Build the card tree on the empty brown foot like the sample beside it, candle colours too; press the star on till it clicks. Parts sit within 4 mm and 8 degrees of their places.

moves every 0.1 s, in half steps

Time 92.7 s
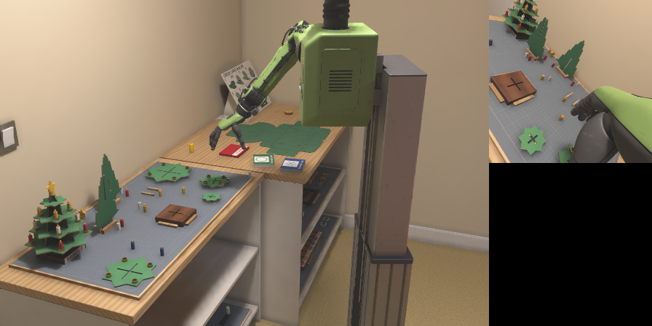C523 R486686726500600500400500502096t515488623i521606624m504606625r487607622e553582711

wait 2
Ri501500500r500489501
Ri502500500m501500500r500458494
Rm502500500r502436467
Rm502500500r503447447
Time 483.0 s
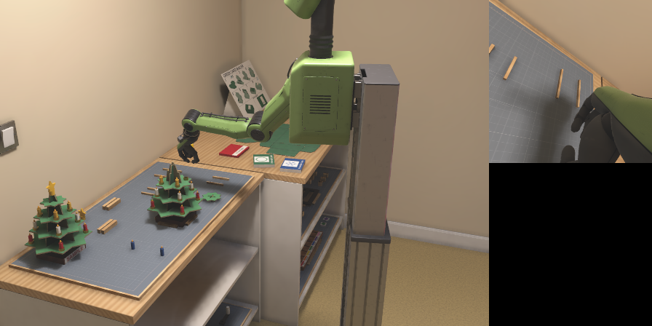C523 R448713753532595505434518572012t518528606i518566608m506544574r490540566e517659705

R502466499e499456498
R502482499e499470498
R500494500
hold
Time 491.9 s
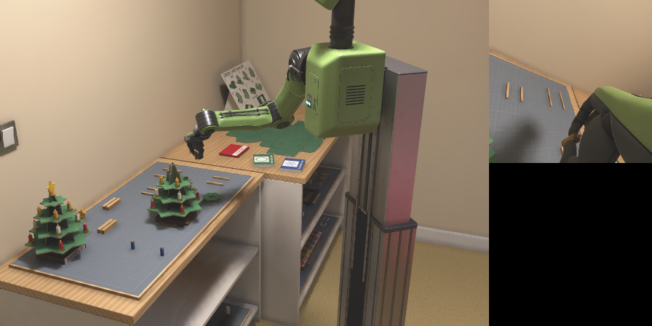C523 R459691715508597522448485584001t518534606i519557608m507545565r490542558e533651714

B460500499
B476500500
R491502496 B492500505
B501500519
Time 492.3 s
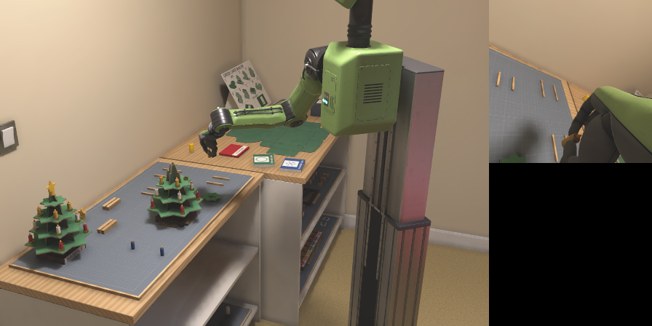C523 R467691717508597522447485584001t518534606i519557608m507545565r490542558e544651717

R493502496 B502500539
B501500554
B500500559
B500500553
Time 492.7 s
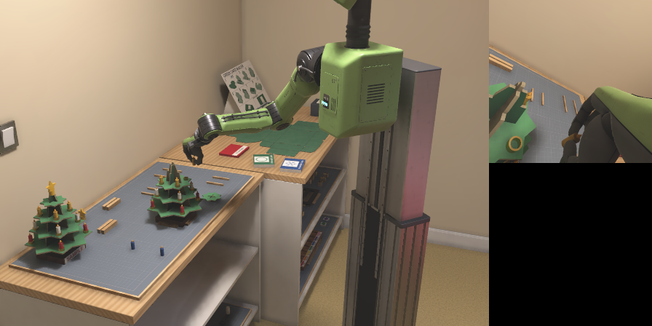C523 R454691697505597523436485575001t518534606i519557608m507545565r490542558e531651709

B500500539
R498500500 B500500519
hold
R502500502
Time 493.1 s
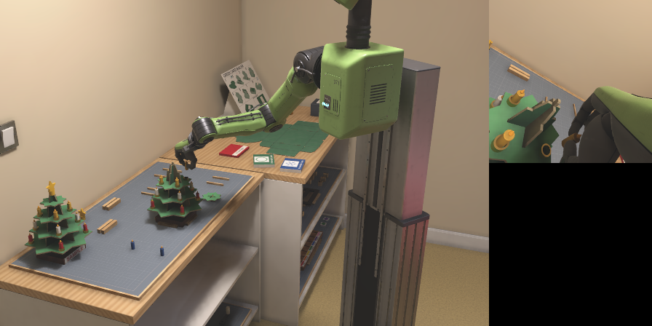C523 R449691689504597524432485571001t518534606i519557608m507545565r490542558e525651705

hold
hold
hold
R495502492498504500500
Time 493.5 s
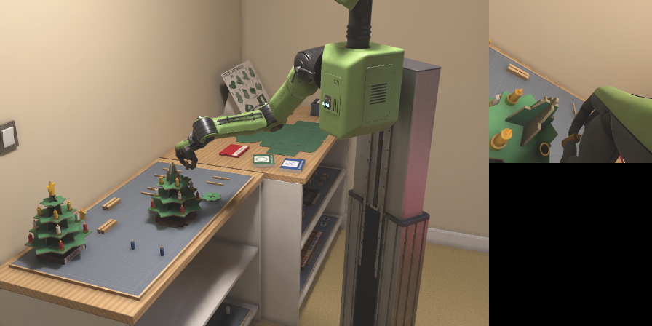C523 R450692690504597523432485572001t518534606i519557608m507545565r490542558e525651705

R493504486494506498500
R491506485494508498500
R491504487494506498500t501503499i501495497m500500499
R493502490496504500500
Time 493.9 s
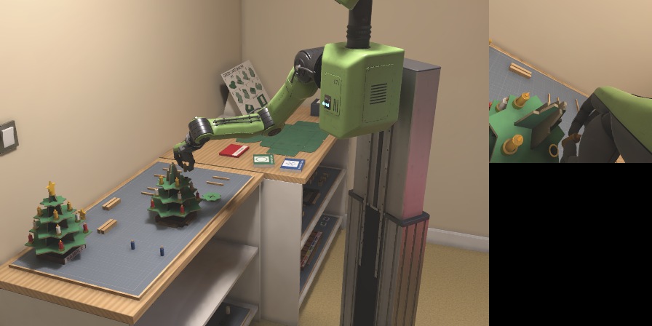C523 R448693687506598519435489576001t518534606i519557608m507545565r490542558e523653701

hold
hold
hold
R504512502
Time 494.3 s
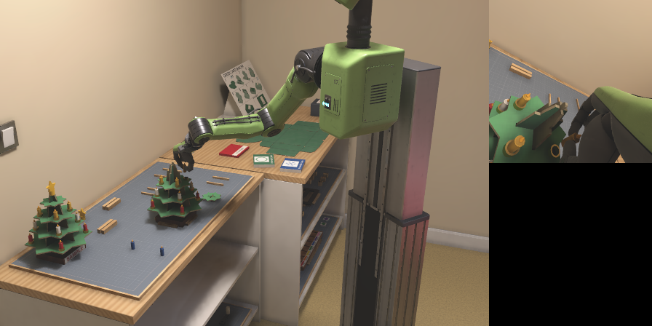C523 R448693687505598518436489576001t518534606i519557608m507545564r490542558e523654701

R504526504498500500500
R504528504498498500500
R502520502498496500500
R500518500498494498500
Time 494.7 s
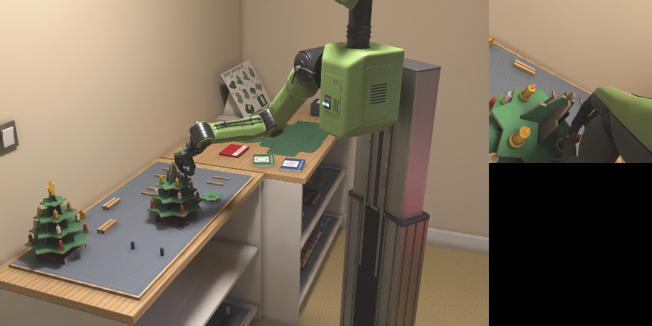C523 R448698687505598517434490575001t518534606i519557608m507545564r490542558e525654701

R500520498498494498500
R500514498
hold
hold
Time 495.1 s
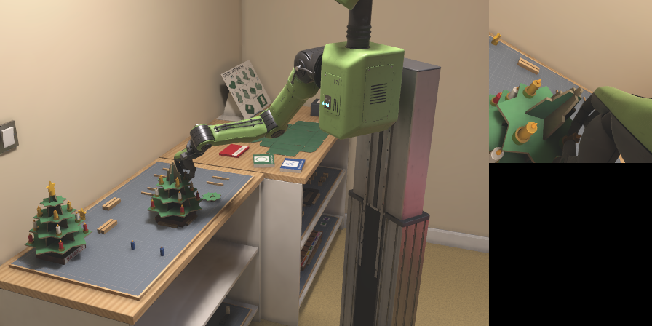C523 R448700687506598517433491573001t518534606i519557608m507545564r490542558e526655701

hold
hold
R500500500t500502499i500496498
Rt500501500i500499500
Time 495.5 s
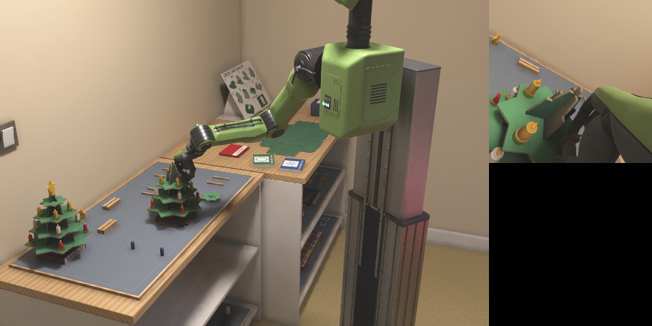C523 R448700687506598517433491573001t518534606i519557608m507545564r490542558e526655701

Rt500499500i500501500
Rt500498500i500502500
Rt500496501i500503499
Rt500495501i500504499
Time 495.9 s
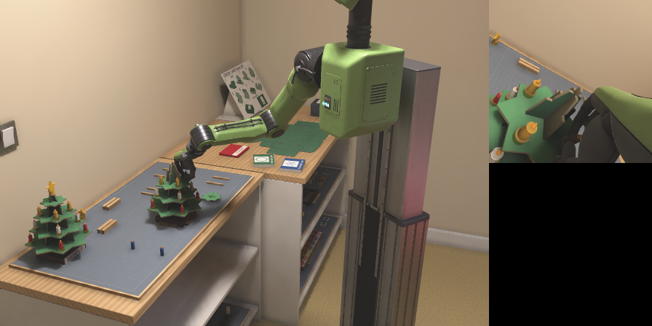C523 R448700687506598517433491573006t518531607i519559608m507545564r490542558e526655701

Rt499494501i499508500m500499504r500499504
Rt499497499i499506500m500500506r500499505
Rm500500506r500499506
Rm500500506r500499505
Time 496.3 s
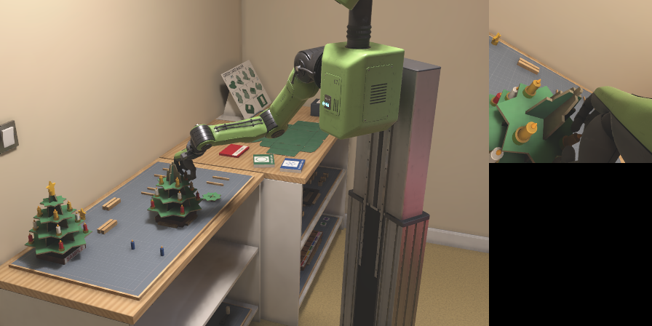C523 R448700687506598517433491573013t517527606i518566608m507544570r490541563e526655701

R502498500t500501500
R500488500502500500500m500499503
R500480500502500502500t500496500i499505500
R500476498502500502500t498488502i498513501
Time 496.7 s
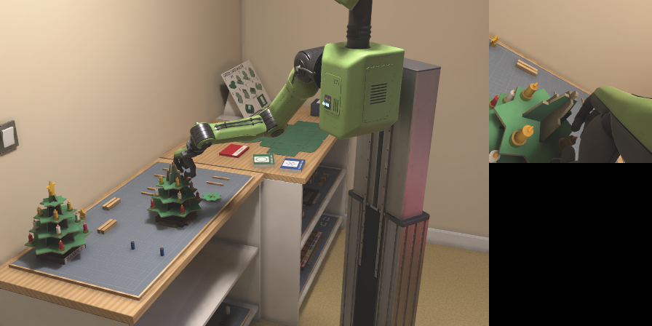C523 R448698687505598518433490573015t517526606i517568608m507543574r490540566e526654701

R502478498502500500500t497483510i497520513
R500486500502500500500t497483513i498516512
hold
Rt498495505
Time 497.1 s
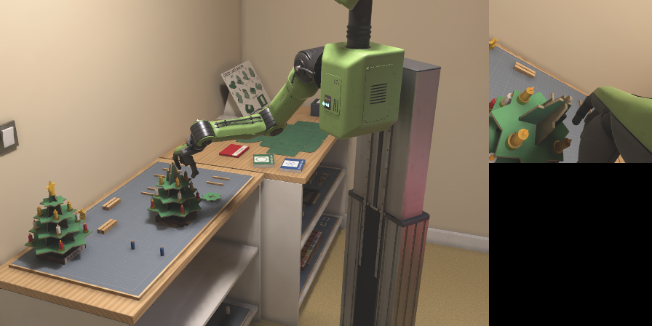C523 R448695687505598519433489573043t514507619i515587620m507543574r490540566e525654702

hold
Rt501500500 B500500499
B500500492
B500500477
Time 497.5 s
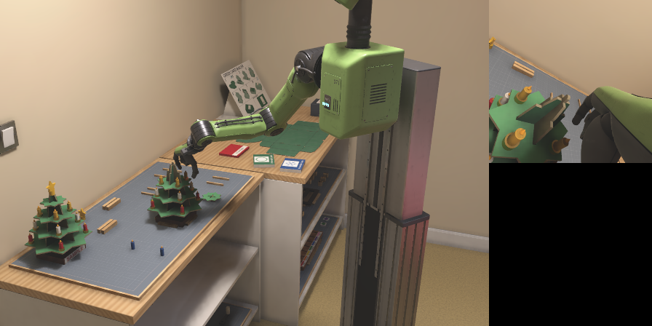C523 R449695689505598519434489574043t515507619i515587620m507543574r490540566e525654702

B500500459
R502498504 B500500444
B500500434
R502500502500500500500 B500500428
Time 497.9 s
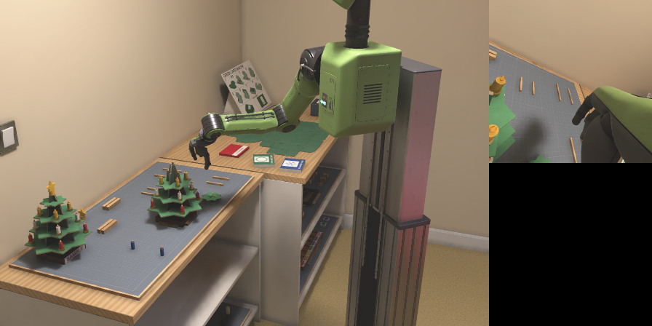C523 R462695711508598518447489584043t515507619i515587620m507543574r490540566e538653711

B500500426
B500500429
B500500436
B500500448
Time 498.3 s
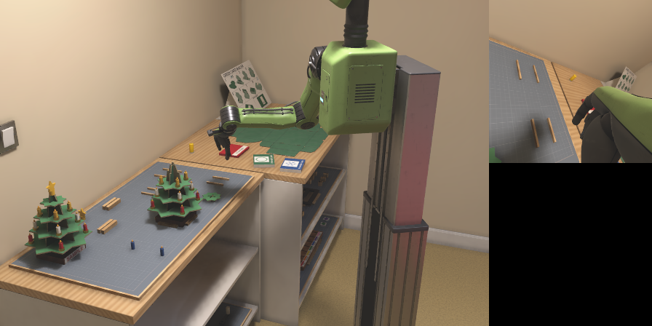C523 R480695732511598516462489592043t515507619i515587620m507543574r490540566e557653719

B500500462
B500500479
R498498496
R496498497
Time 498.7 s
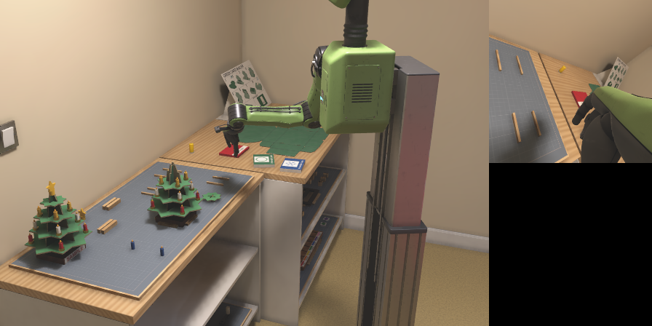C523 R489695740512598515469489595043t515507619i515587620m507543574r490540566e565653722

hold
hold
hold
R494508497498496501500
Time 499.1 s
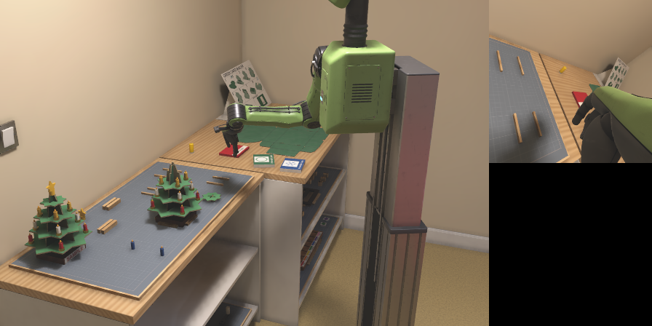C523 R488695740512598515469489594043t515507619i515587620m507543574r490540566e564654721

R486522492496492502500
R475542484490484503500
R464560476487476505500
R454576466486470508500
